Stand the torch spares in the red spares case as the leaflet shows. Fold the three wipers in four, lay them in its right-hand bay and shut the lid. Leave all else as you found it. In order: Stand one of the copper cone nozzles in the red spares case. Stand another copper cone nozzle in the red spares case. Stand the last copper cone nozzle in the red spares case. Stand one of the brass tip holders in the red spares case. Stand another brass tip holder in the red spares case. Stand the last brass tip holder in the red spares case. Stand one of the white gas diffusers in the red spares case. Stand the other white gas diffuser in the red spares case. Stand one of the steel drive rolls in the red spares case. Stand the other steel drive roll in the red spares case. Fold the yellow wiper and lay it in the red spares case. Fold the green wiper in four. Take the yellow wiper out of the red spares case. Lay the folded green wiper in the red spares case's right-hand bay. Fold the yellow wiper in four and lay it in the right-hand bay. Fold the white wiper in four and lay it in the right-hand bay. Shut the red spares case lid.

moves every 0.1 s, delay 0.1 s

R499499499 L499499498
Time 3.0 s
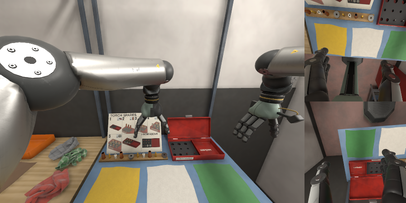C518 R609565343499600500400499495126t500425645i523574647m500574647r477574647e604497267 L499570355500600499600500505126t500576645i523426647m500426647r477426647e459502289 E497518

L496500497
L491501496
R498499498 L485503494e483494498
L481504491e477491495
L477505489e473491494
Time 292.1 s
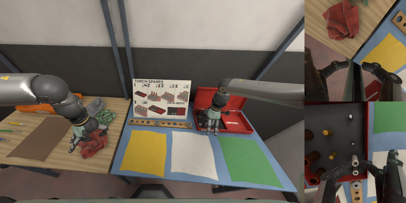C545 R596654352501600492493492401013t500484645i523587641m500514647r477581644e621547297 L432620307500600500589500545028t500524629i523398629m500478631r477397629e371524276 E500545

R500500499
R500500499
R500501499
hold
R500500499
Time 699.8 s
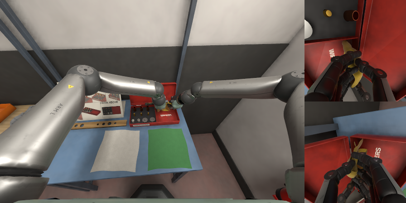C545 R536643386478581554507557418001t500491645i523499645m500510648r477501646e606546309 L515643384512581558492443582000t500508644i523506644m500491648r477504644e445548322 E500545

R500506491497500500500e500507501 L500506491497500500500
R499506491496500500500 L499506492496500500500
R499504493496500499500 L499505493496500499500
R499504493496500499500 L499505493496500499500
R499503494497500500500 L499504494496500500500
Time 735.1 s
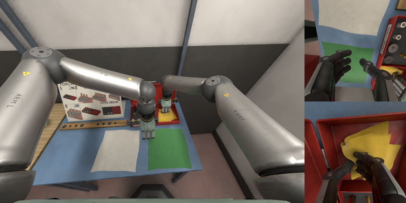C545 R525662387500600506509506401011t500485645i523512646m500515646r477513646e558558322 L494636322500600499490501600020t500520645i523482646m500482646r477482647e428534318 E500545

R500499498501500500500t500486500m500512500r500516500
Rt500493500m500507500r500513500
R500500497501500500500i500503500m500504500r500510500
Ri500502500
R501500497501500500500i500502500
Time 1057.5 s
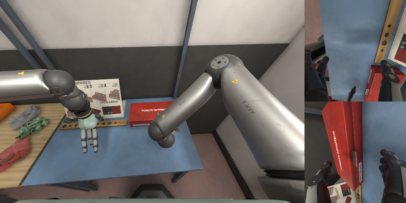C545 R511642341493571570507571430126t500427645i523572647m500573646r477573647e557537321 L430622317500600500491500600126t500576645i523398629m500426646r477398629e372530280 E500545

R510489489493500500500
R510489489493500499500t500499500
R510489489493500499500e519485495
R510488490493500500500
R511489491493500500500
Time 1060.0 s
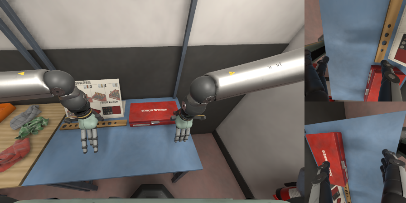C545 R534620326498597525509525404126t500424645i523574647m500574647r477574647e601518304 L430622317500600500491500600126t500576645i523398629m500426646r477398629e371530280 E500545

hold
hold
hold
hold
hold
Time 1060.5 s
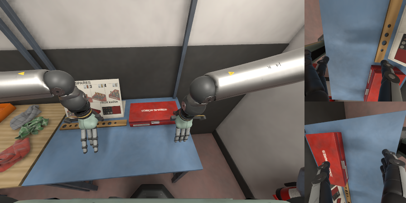C545 R534620326498597525509525404126t500424645i523574647m500574647r477574647e601518304 L430622317500600500491500600126t500576645i523398629m500426646r477398629e371530280 E500545

hold
hold
hold
hold
hold
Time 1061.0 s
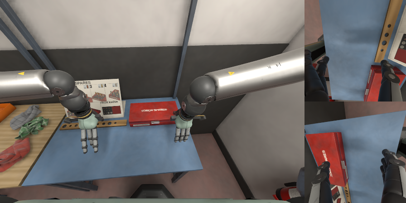C545 R534620326498597525509525404126t500424645i523574647m500574647r477574647e601518304 L430622317500600500491500600126t500576645i523398629m500426646r477398629e371530280 E500545

done
